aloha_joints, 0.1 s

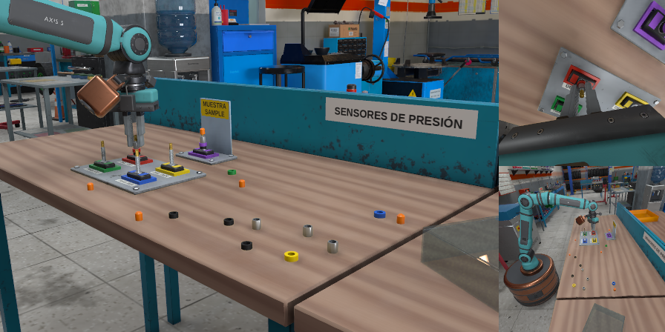R joints -26 16 88 0 75 144, 742 330 58, 0 0 -100, 88 -47 0, 14. Camera 543 -873 296, 36 90 -25, 92 -38 -2
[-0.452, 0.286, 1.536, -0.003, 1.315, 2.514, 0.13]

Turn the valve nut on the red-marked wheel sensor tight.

[-0.451, 0.287, 1.535, -0.001, 1.315, 2.532, 0.00]
